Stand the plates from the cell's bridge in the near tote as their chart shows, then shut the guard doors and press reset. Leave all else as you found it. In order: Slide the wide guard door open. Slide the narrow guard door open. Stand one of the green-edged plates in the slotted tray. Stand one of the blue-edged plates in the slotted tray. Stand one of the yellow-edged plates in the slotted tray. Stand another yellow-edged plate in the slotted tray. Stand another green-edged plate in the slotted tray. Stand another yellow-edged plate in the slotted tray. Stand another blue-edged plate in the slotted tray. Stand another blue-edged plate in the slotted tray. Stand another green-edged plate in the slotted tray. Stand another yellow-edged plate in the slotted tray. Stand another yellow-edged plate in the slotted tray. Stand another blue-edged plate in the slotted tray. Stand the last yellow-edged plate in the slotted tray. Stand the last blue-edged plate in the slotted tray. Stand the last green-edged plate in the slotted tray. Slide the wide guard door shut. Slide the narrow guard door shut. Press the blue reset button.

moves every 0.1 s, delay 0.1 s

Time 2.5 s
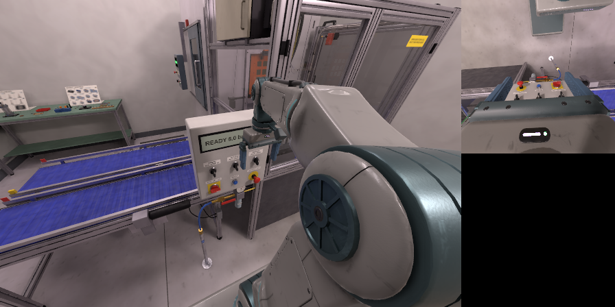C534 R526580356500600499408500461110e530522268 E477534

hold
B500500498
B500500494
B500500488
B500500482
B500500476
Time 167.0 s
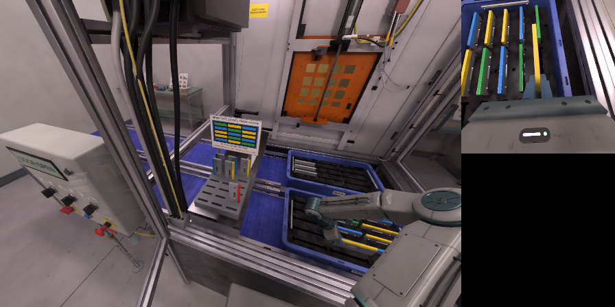C535 R627683333564574478467500406009e618574297 E516535

R501509499
hold
hold
R499500500499499499500
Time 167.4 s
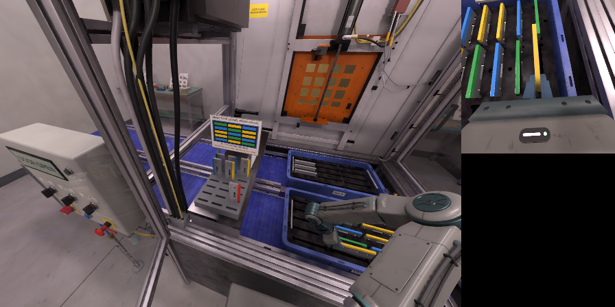C535 R627687333564574478467500406009e619575298 E516535

hold
hold
hold
R499502496500501499500
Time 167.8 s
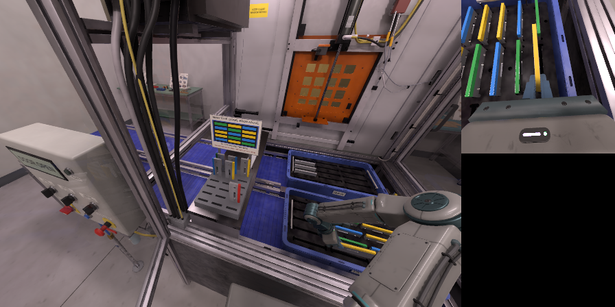C535 R627687333564573478468500405009e619576298 E516535

R498504492
R498507494
R499508497
R498507500
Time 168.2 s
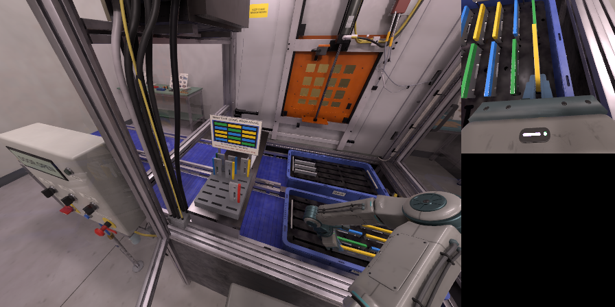C535 R627689331565573477467500406009e619577299 E516535

R497504501499500499500
R498505501500500501500
R500508500501500503500
R501512499502500505500e509508493
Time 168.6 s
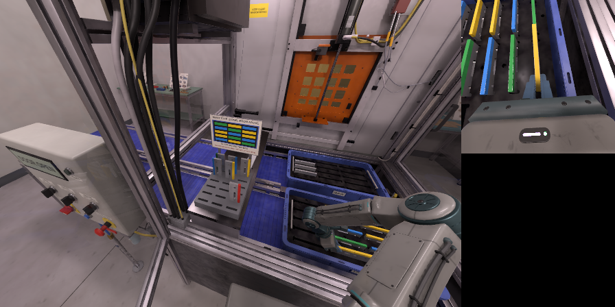C535 R626692331564574477467500406009e620579300 E516535

R502513499502500504500
R501509500501500503500
hold
hold
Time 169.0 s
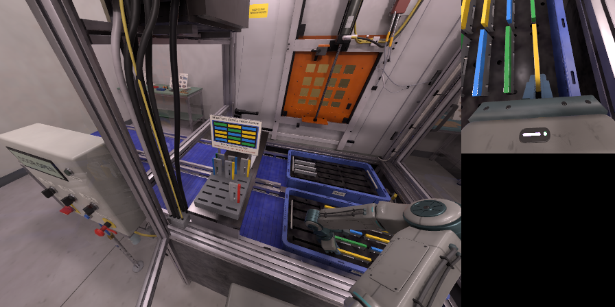C535 R626697331559578479467500406009e622582298 E516535

hold
R501500499500500500518
hold
hold
hold
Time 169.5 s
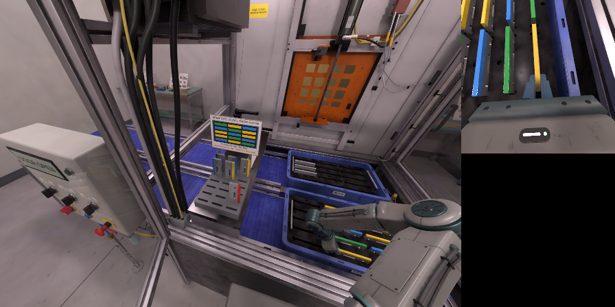C535 R627697331559578479467500406009e623582298 E516535

hold
hold
R499497501
R496480503500500501500
R490461506501500503500e491468486
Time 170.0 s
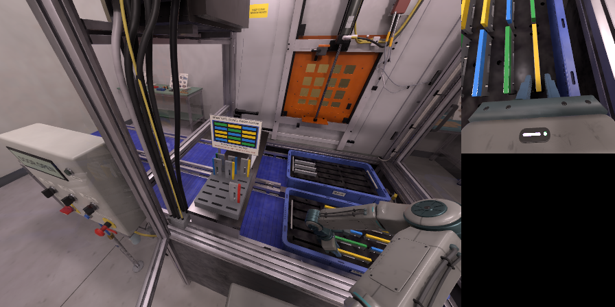C535 R626696331559578479467500406027e622582298 E516535

R479452514503500509500e490462479
R467453523505500515500e491466477
R461455530507501519500e493472478
R458456532507501521500e496479479
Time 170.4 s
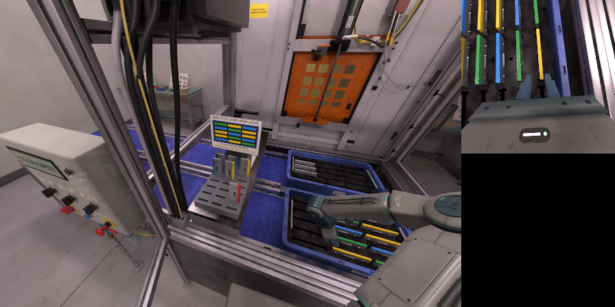C535 R618678337550585482467500406027e618567291 E516535

R457456532507500521500e499486483
R456457533507500521500e501493487
R455458534507500522500e503499492
R454459534508500522500e504504497
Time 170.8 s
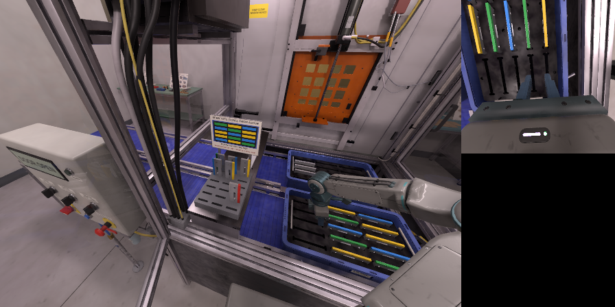C535 R600659350523597492467500406027e617561284 E516535

R453460534508500521500e505507502
R451461534507501521500e504510508
R450462535507501521500e503513513
R449463535507500521500e502514517
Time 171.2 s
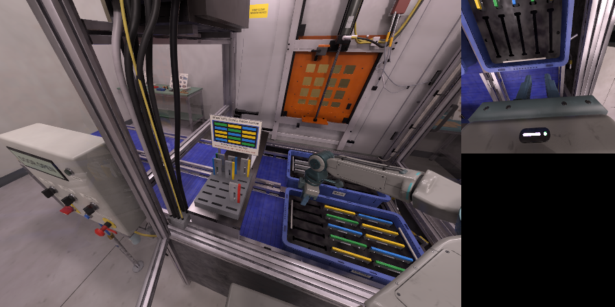C535 R581642364493600502466500406027e618563284 E516535

R448465535507500521500e500515520
R447465535507500520500e498515523
R447465535507500520500e496516525
R447466534507500520500e494516526
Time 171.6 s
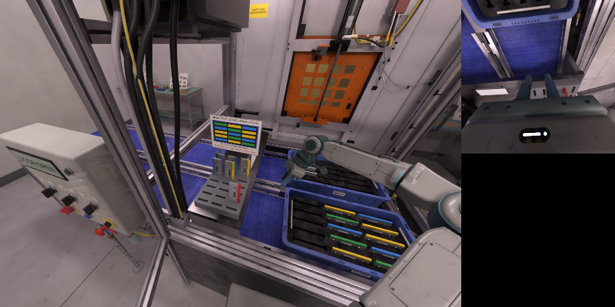C535 R559626378465593512466499406027e618568292 E516535

R445471533507500519500e491516528
R442476532507501517500e487516531
R439484530506501515500
R437492527505500513500
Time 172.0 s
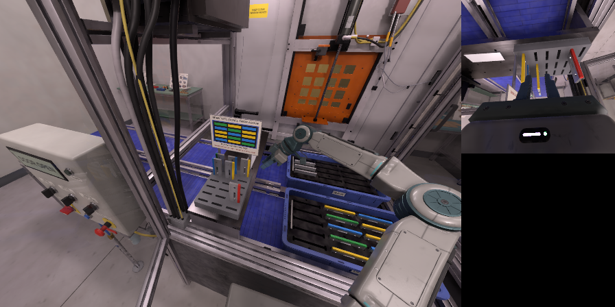C535 R536613393441578520466499406027e614575305 E516535

R437500524505500511500
R441506521504501509500e477515530
R456512515503501506500e482514523
R473516509501500503500
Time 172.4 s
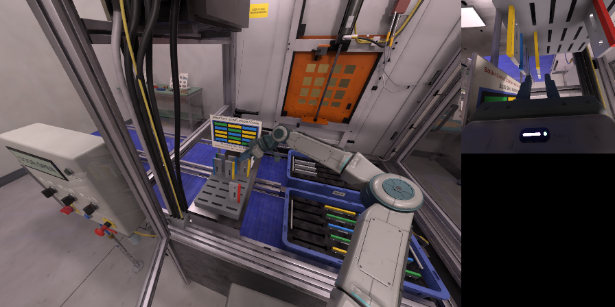C535 R511612403429566525466499406027e604580318 E516535

R488513504
R495507502501500501500
hold
hold
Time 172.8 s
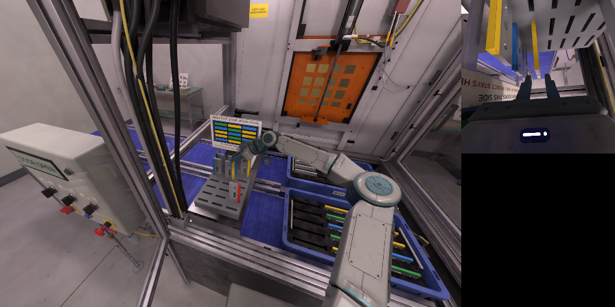C535 R503617406427564525466499406027e601583323 E516535

hold
hold
hold
R500512500
R500523500
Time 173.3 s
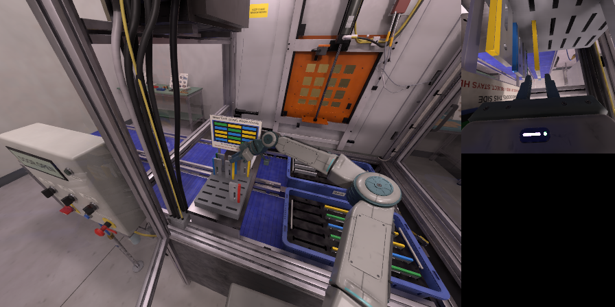C535 R503618406427563526466500406027e601584323 E516535

R500527500
R500522500
R500513500
R500505500500500499473
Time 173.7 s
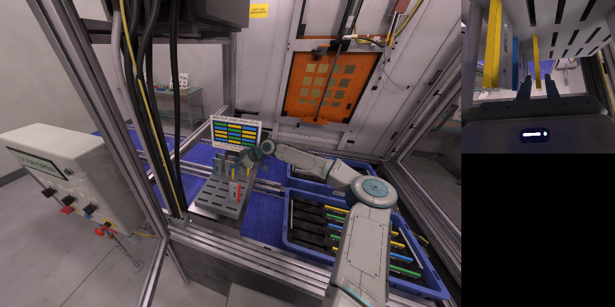C535 R503627406427563526466499406027e602588324 E516535

hold
hold
hold
R500497500
R500487500
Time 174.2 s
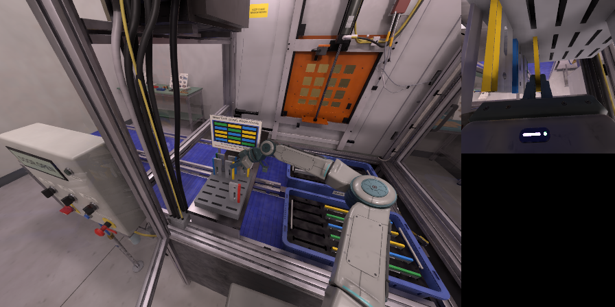C535 R503628406428564526466500406009e602588324 E516535

R500475499
R500465499
R504463499500500500500e498487496
R521475493498500495500
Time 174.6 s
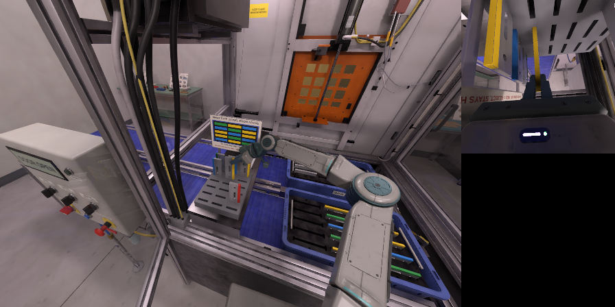C535 R503619406428564526466500406009e601583323 E516535

R542490486496500488500
R557498479494500483500
R563501477493500481500e510476475
R566508478492499478500e507479477
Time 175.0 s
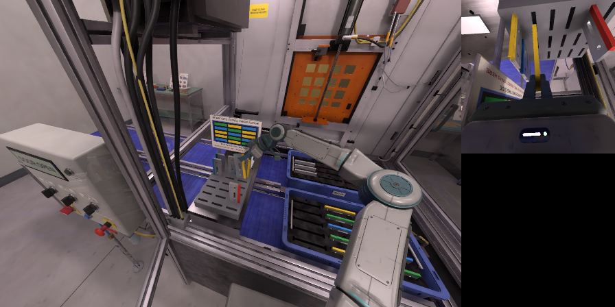C535 R521613399441578521466500406009e604572313 E516535

R567517478491499476500e502480481
R564526479491500474500e498481486
R562534480490500472500e494484492
R559539481490500471500e491488498
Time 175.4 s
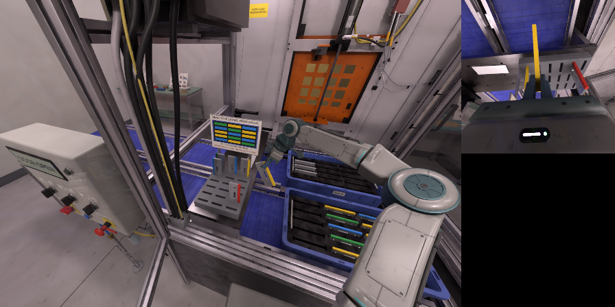C535 R545620391467594512467500406009e605566307 E516535

R557542482490500471500
R553545483490500472500
R549548485490500472500
R544552487490499472500e487511522
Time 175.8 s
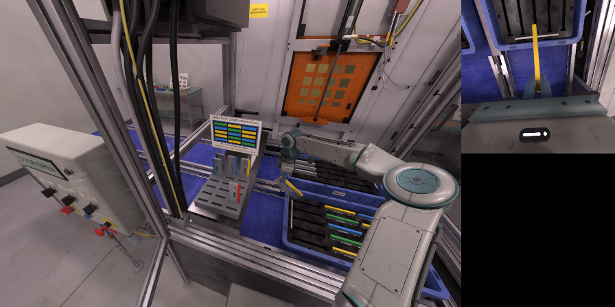C535 R568637384507600497467500406009e601562307 E516535

R540553488491499473500e488519527
R537555489491500474500e486525530
R534555489491500475500e484531533
R529556491493499478500e487536531
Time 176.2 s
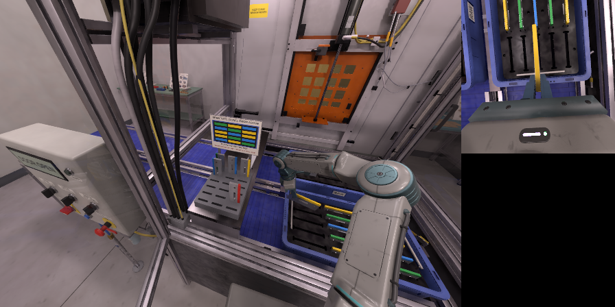C535 R586660378544589484467499406009e596569318 E516535

R524554493495499483500e490538527
R516545495497500490500e494533520
R508533497498500495500
R503518498
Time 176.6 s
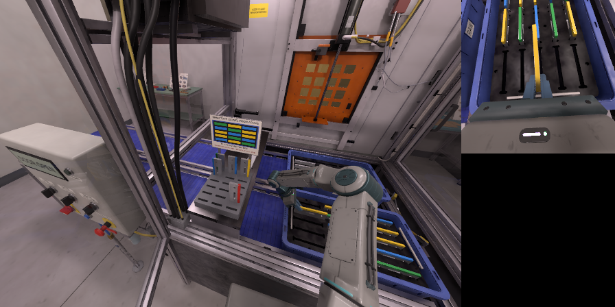C535 R596681375563574477467500406009e592583328 E516535

R500508499
R500502500
R500501500
hold
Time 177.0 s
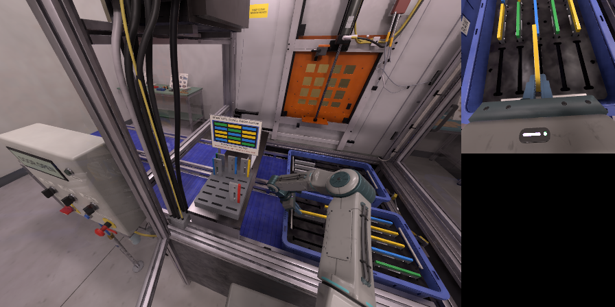C535 R597687375564573477467499406009e592587330 E516535

hold
hold
R500503496
R501506492
R501508494
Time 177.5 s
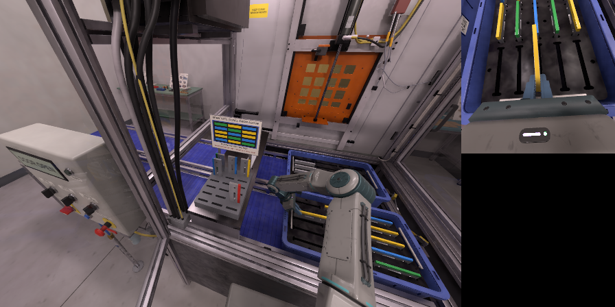C535 R597688374564573477467499406009e592587330 E516535

R500507498
R497506501
R496504501
R498505501501500501500
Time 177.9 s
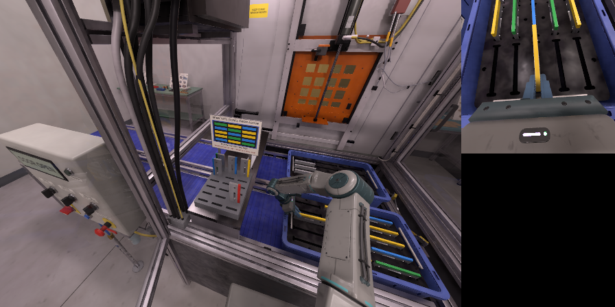C535 R596691373564573477467499406009e592589330 E516535

R500508500501500503500
R501512499501500504500
R501514499501500505500e510507496
R501510499501500503500e508506497
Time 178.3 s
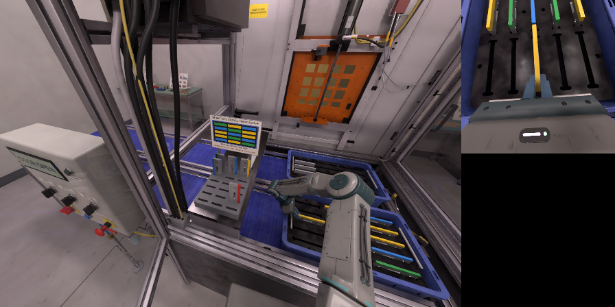C535 R596695373561576478467499406009e593590330 E516535

hold
R500500500
hold
R500501500500500501518
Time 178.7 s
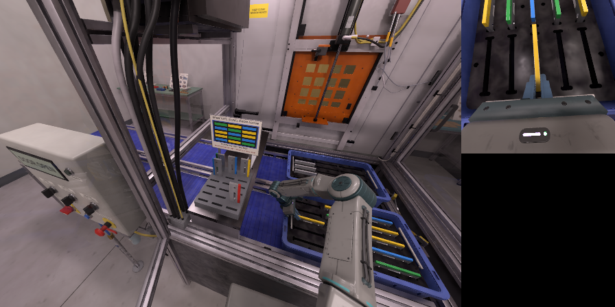C535 R597697373560577479467499406009e595592330 E516535

hold
hold
hold
R500496500
R497479501502502500500
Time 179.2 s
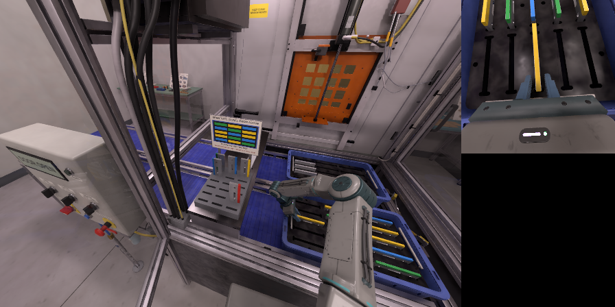C535 R596697373559578479467499406027e595592330 E516535

R493460502504506500500
R486448504510517502500e500468487
R480448506517528503500e501469484
R477450507521535504500e499469484
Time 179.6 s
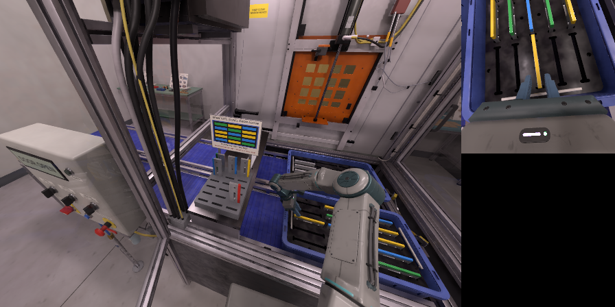C535 R593683374556580478456506410027e595582326 E516535

R475451507522537504500e497469484
R474452508521538504500e496470484
R474454509520538504500e494472484
R472455510519539504500e491474485
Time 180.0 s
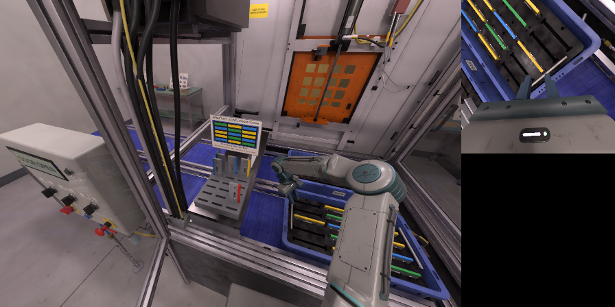C535 R583662377540589479417525449027e594569319 E516535

R470455510517540505500e489475487
R469456511515541506500e487478489
R467458511514541506500e486480491
R465460512512541506500e485483493
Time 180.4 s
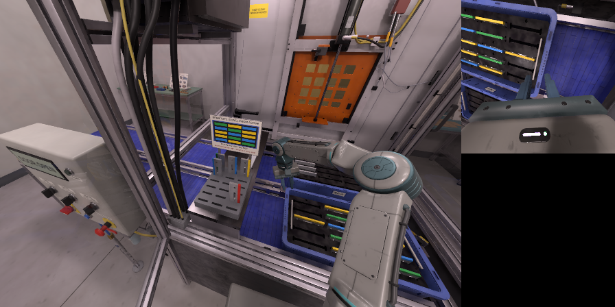C535 R571643382522596484403524510027e589558314 E516535

R462460513510542507500e484485495
R460462514508542509500e483488497
R456465515507542509500e481489498
R450469517506541509500e478491502
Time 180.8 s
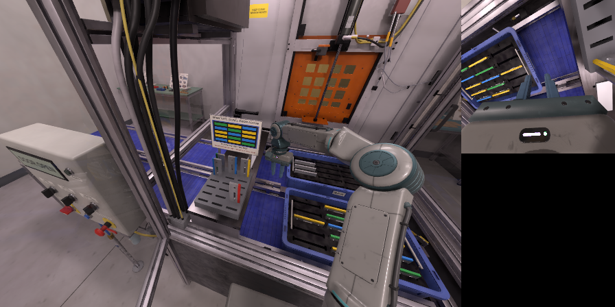C535 R555626387504599490426510567027e582552311 E516535

R444473520505539509500e475494506
R440480522504535509500e472500512
R437486523502531508500e470506516
R436492522501526507500e467510520
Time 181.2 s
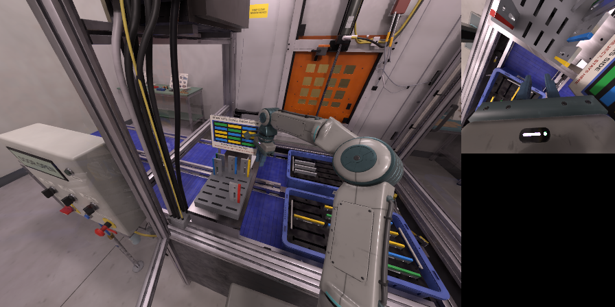C535 R532614395489599499474498597027e571549314 E516535

R436497522500523507500e465514522
R436500522499520507500e463518523
R436502522499519507500e460521523
R437504522499518506500e458525521
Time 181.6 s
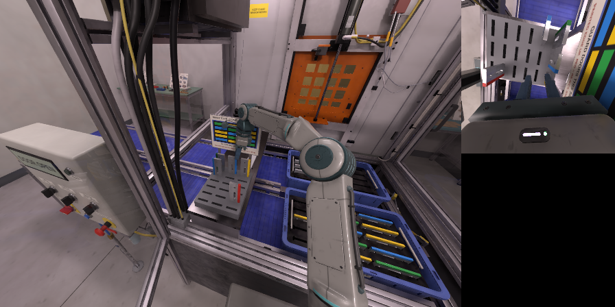C535 R502612406478598504512499599027e552558326 E516535

R442506520500517506500
R457511515500511504500
R474515510500505502500
R488512506
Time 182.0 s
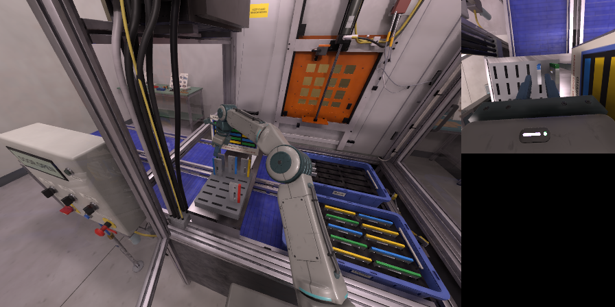C535 R482615413473596507531501595027e540565331 E516535

R495506502
hold
R501500500
hold
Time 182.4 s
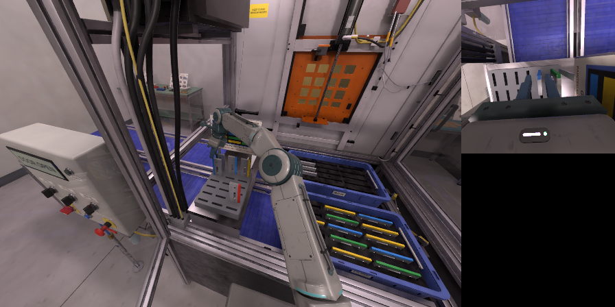C535 R478618414473596508533501594027e537568333 E516535

hold
hold
hold
hold
R500511500500501500500
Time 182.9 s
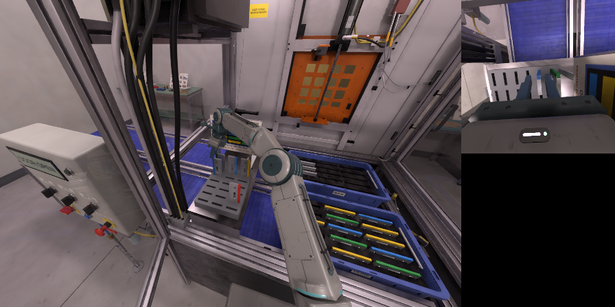C535 R478618414473596508533501595027e537568333 E516535

R500523500
R501528500
R501523500501500500500
R500513500
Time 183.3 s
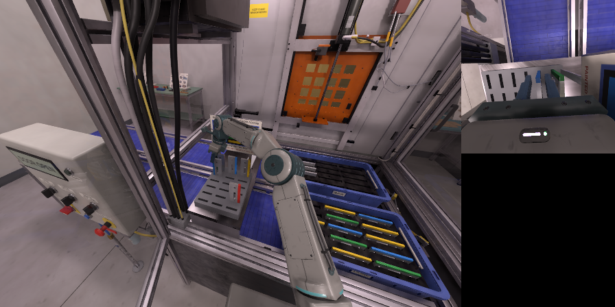C535 R479627414473596508534501594027e539569333 E516535

R500504500500500500473
hold
hold
hold
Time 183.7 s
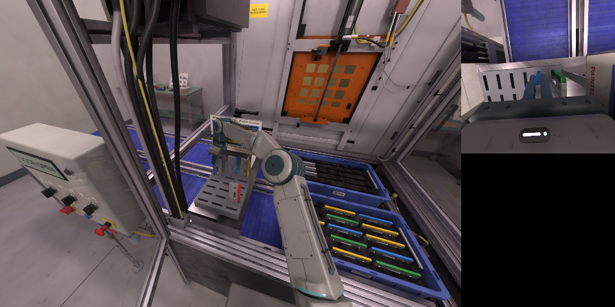C535 R479629414473596508533501594009e539569334 E516535

R500498500
R500487500
R500475499
R500465499
R504463498
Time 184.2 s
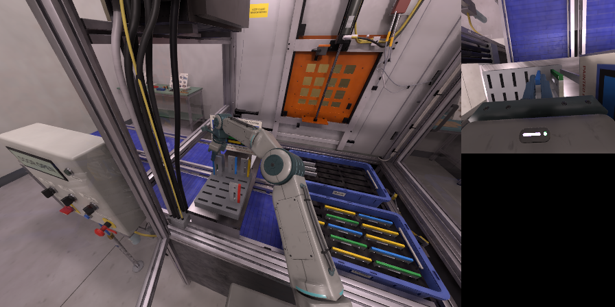C535 R479623414473596508534501594009e538568333 E516535

R521475493e518484492
R541490486e541474485
R557497482e551469478
R562497479e550471474
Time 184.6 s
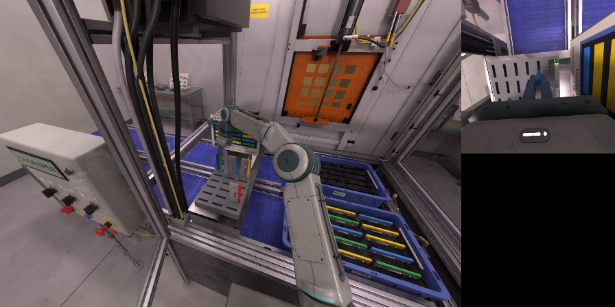C535 R493615409473596509534500594009e550558326 E516535

R562497477
R564498477
R564498478
R564499478499499500500e535485471
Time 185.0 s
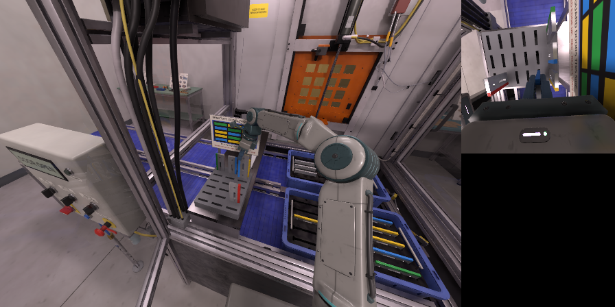C535 R516614401473596509533500594009e564550317 E516535

R564501478498493498500e533493477
R564503480497485495500e529500486
R557508485495473491500
R550512489493463489500
